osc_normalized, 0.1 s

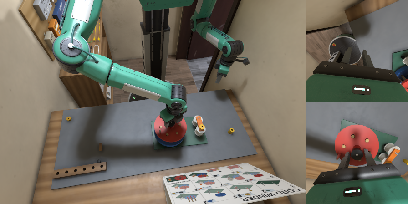R 547 -89 144, 0 0 -100, -33 94 0, 47. L 338 260 132, 0 0 -100, 82 -58 0, 35. Base. Camera 872 -260 851, -54 14 -83, 24 97 0

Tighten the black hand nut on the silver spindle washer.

[-0.003, 0.001, -0.003, -0.002, 0.002, 0.109, 0.57, 0.000, 0.000, 0.000, 0.000, 0.000, 0.000, 0.36, 0.000, 0.000, 0.000]
